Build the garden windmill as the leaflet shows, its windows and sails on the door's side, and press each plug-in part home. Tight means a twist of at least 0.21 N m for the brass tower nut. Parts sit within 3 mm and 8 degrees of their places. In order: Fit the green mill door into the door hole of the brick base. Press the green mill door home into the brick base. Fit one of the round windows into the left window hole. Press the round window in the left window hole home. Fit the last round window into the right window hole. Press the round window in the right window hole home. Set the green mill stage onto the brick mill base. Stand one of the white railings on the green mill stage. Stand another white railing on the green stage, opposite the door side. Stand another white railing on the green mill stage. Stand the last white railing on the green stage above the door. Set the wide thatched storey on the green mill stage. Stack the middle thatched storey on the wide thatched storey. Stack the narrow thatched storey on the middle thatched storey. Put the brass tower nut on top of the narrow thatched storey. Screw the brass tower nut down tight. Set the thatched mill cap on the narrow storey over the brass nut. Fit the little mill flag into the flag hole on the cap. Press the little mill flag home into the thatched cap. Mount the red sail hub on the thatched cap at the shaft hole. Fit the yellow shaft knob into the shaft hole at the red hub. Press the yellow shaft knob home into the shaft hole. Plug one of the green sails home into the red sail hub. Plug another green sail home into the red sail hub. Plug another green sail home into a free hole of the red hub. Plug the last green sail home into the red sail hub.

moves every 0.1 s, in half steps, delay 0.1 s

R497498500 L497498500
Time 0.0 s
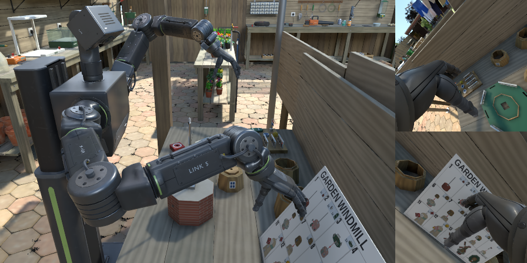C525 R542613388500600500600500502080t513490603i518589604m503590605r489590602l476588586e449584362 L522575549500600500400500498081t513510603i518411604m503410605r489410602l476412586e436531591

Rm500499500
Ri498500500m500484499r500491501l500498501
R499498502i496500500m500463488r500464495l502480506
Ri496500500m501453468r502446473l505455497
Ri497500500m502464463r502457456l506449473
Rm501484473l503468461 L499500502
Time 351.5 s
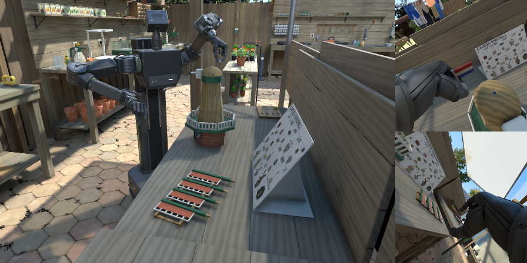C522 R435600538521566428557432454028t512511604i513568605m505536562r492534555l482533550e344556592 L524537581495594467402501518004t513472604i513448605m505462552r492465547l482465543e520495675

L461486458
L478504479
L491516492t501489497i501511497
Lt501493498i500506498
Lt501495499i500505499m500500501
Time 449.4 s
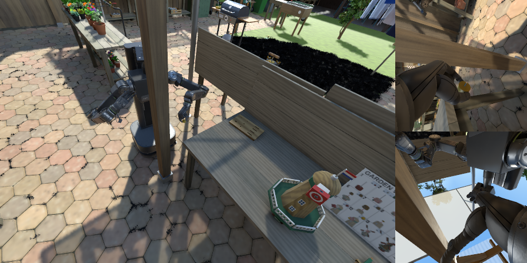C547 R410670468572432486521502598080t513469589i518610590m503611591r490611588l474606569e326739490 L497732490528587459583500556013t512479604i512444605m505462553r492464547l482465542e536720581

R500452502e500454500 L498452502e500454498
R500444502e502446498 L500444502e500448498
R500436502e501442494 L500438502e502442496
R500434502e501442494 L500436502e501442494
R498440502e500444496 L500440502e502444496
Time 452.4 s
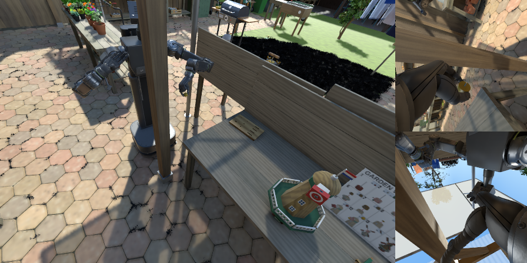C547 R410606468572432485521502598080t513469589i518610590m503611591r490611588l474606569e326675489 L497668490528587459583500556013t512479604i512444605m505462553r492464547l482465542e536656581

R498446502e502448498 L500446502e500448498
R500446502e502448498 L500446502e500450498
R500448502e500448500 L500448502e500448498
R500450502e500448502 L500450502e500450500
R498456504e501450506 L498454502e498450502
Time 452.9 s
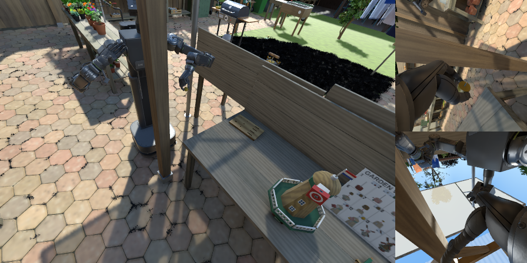C547 R410595468572432485521502598080t513469589i518610590m503611591r490611588l474606569e326664489 L497657490528587459583500556013t512479604i512444605m505462553r492464547l482465542e536645581

R498462504e501458506 L498462502e498456502
R498472504e500468504 L498472502e500466502
R500480502e500480500 L500482502
hold
R500494502
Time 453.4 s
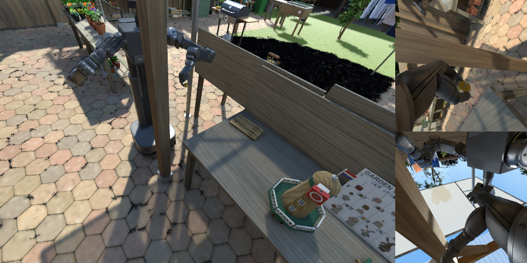C547 R410588468572432485521502598080t513469589i518610590m503611591r490611588l474606569e325656491 L497650490528587459583500556013t512479604i512444605m505462553r492464547l482465542e536637581

hold
hold
hold
Lt500487497i502514495 B499500501
B496499506
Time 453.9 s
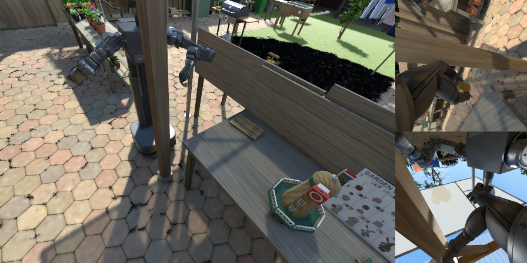C547 R410587468572432485521502598080t513469589i518610590m503611591r490611588l474606569e326656490 L497649490528587459583500556013t512479604i512444605m505462553r492464547l482465542e536636581

B491498514
B486497522
L497496506 B481496530
Lt502487497i502512496 B477494538
B472493545
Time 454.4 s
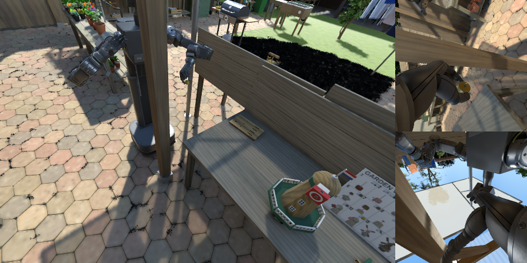C547 R413587472572432490516502599080t513469589i518610590m503611591r490611588l474606569e327656490 L498649499531587460579500561014t511480604i513445605m505462553r492464547l482465542e532636593

B468492551
B464491557
B461490563
B457489568
B454488573
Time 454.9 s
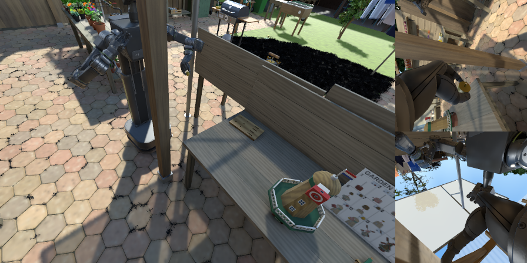C547 R419587486573432504496502600080t513469589i518610590m503611591r490611588l474606569e331656487 L497649530538587467566500575014t512480604i513445604m505462553r492464547l482465542e512636628

B452487577
B451486581
B449486583
B448486584
Lt502486497i502512497 B447485585
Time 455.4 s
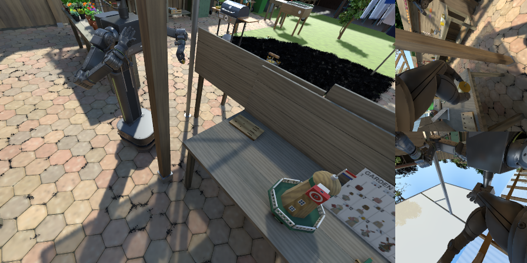C547 R423587509569432525468502595080t513469589i518610590m503611591r490611588l474606569e338656484 L485649573545587479542500591014t512480604i513445604m505462553r492464547l482465542e471636671

B447485586
B447485586
B448486584
B449486582
B451486579
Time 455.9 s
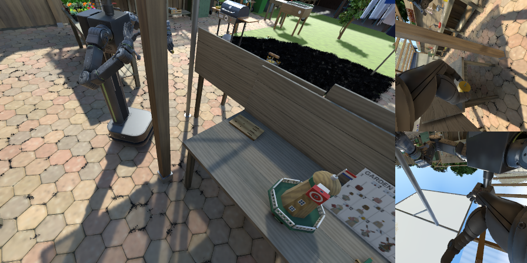C547 R419587534558432545440502580080t513469589i518610590m503611591r490611588l474606569e346656484 L459649614550587494512500599014t512479604i513444605m505462553r492464547l482465542e415636703

B453487575
B455488571
B458489567
B462490562
B466491556
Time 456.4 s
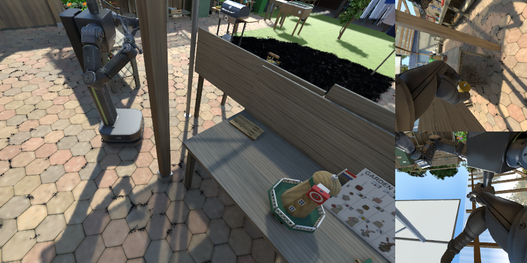C547 R409587554543432559421502561080t513469589i518610590m503611591r490611588l474606569e353656486 L426649642550587508484500599014t512479604i513444605m505462553r492464547l482465542e360636715

B470493549
B474494542
B478495535
B482496527
B488497519
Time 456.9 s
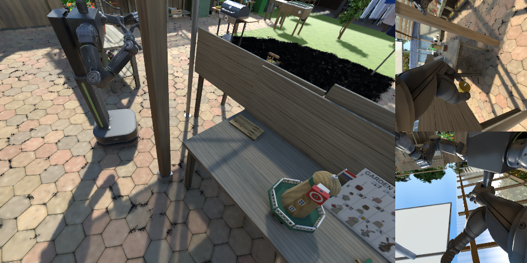C547 R401587564533432565411502546080t513469589i518610590m503611591r490611588l474606569e357656488 L402649654547587516467500595014t512479604i513444605m505462553r492464547l482465542e324636715

B493499511
B497499505
B495497503
B490494504
B482490507
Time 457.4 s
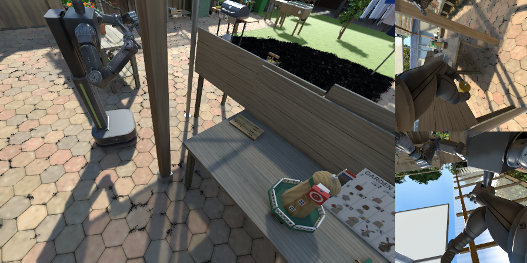C547 R399587567530432567409502542080t513469589i518610590m503611591r490611588l474606569e358655488 L396649656546587518464500593014t512479604i513444605m505462553r492464547l482465542e316636714

B475485510
B468480513
B463477516
B458474518
B453471520
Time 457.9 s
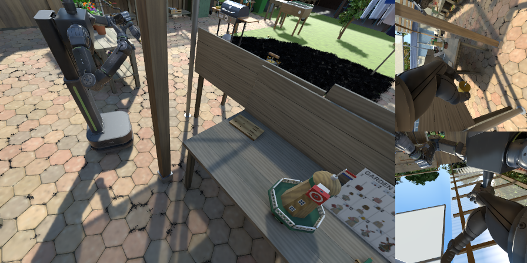C547 R389587558527432568408502539080t513469589i518610590m503611591r490611588l474606569e351656478 L383649647546587520460500592014t512479604i513444605m505462553r492464547l482465542e300636702

B449468522
B445466523
B442464524
B440462525
B439461527
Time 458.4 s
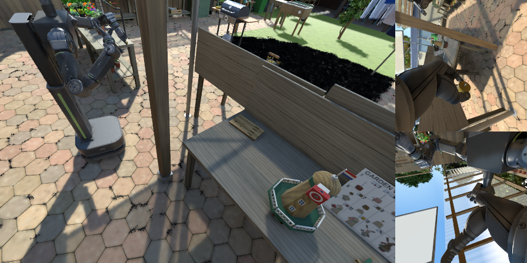C547 R372587540522432570405502531080t513469589i518610590m503611591r490611588l474606569e340656457 L358649628544587524453500588014t512479604i513444605m505462553r492464547l482465542e271636676

B438461527
B438461526
B439461526
B441462525
B443464524
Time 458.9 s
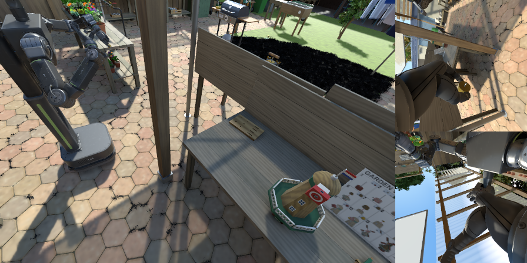C547 R353587517515432572402502522080t513469589i518610590m503611591r490611588l474606569e330656432 L331649603542587528444500583014t512479604i513444605m505462553r492464547l482465542e240636643

B446467523
B450469522
B454471520
B459475517
B465479515
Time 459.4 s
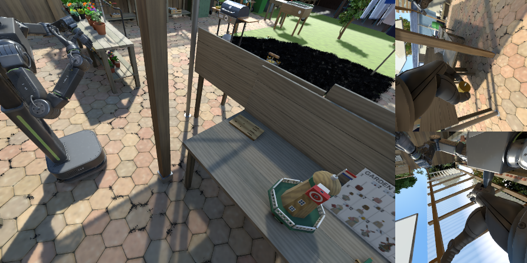C547 R339587495509432573401502514080t513469589i518610590m503611591r490611588l474606569e323655409 L310649580539587531438500578014t512479604i513444605m505462553r492464547l482465542e216636612

B471482512
B477485510
B484490507
B491495504
B497498501
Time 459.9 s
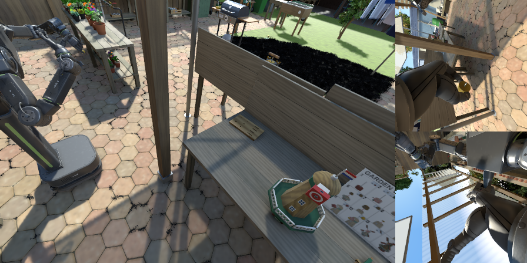C547 R332587483506432573400502509080t513469589i518610590m503611591r490611588l474606569e320655397 L300649567538586533434500575014t512479604i513444605m505462553r492464547l482465542e204636595

B500497500
B500493500
B500488500
B500483500
B500478500
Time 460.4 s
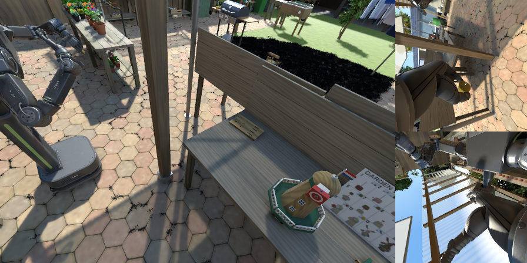C547 R333587482505432573400502509080t513469589i518610590m503611591r490611588l474606569e322656394 L301649566538587533434500575014t512479604i513444605m505462553r492464547l482465542e205636592

B500474500
B500470500
B500467500
B500463500
B500459500
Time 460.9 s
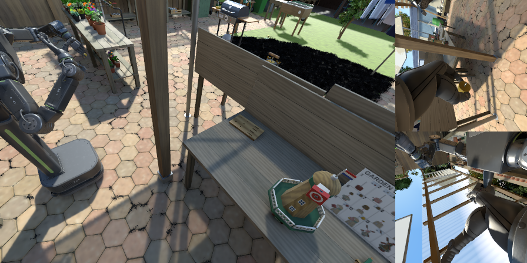C547 R343587471505432573400502509080t513469589i518610590m503611591r490611588l474606569e331656383 L310649554538587533434500575014t512479604i513444605m505462553r492464547l482465542e214636581

B500455500
B500451500
B500448500
B500445500
B500442500
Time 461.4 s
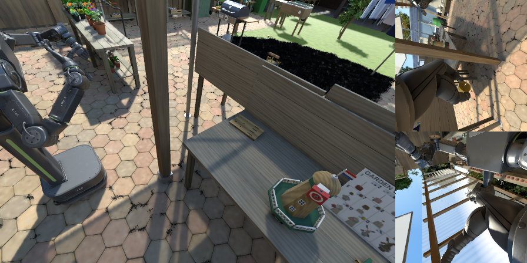C547 R358587452505432573400502509080t513469589i518610590m503611591r490611588l474606569e346656365 L325649535538587533434500575014t512479604i513444605m505462553r492464547l482465542e230636562

B500439500
B500437500
B500435499
B500433499
B500431500
